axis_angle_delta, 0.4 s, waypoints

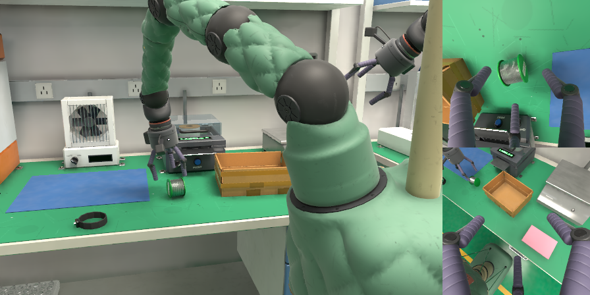R 413 -135 348, 61 44 -66, 78 -48 40, 102. L 587 362 78, 5 -17 -98, -28 94 -18, 88. Camera -550 461 463, 94 -21 -26, -22 -98 0

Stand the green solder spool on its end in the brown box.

right position: 0.0 0.0 0.0; rotation: 0.44 -0.63 -0.64 0.1; gripper: 10.2
left position: -0.4 0.7 -5.2; rotation: -0.45 -0.08 -0.89 5.8
